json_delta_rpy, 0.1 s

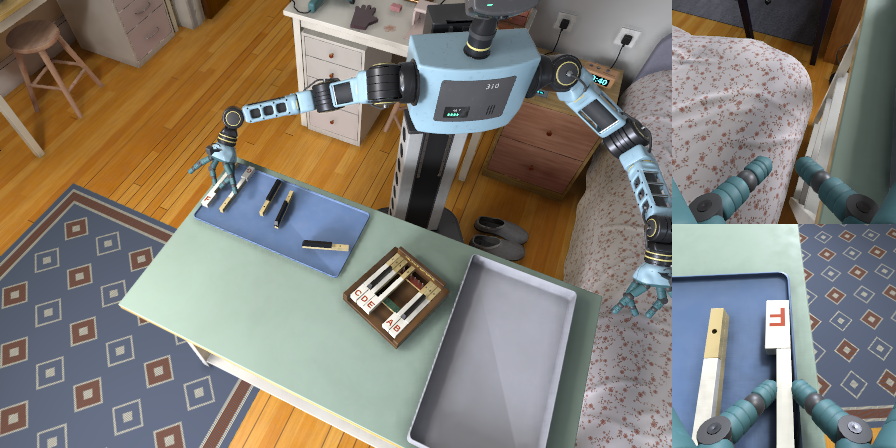R 67 -759 39, 58 -37 -72, -55 -84 -1, 112, tips 19 -88 118, 19 88 118, -19 12 132, -19 -12 132. L 662 366 125, 70 -15 -69, -20 -98 0, 112, tips 19 88 119, 19 -88 119, -19 -17 132, -19 17 131. Base. Camera 1061 -457 1254, -55 5 -83, 9 100 0

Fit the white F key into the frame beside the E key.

{"right": {"position": {"x": 3.5, "y": 3.8, "z": 15.5}}}
